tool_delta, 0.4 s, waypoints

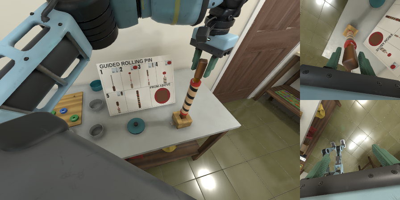R 428 167 -1, 0 100 0, 91 0 -42, 110. L 178 224 345, 0 100 0, -55 0 83, 44. Base. Head 25 48. Camera 572, 0 74 67, 100 0 0

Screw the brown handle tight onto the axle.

R500500500 L500500500499500439472 B500500500 E500500
